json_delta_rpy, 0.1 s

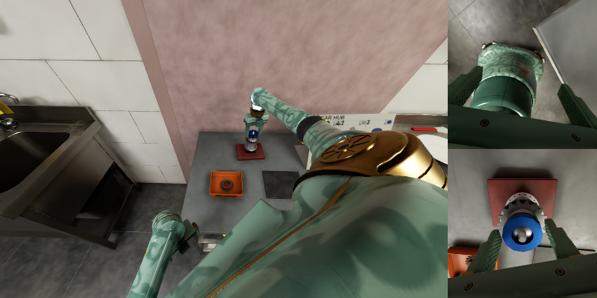R 431 -593 162, -1 0 -100, -44 -90 0, 63. L 284 -28 44, 0 0 -100, 0 -100 0, 110. Base. Camera 94 -55 696, 50 -47 -73, -69 -73 0

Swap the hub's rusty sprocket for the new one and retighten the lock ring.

{}
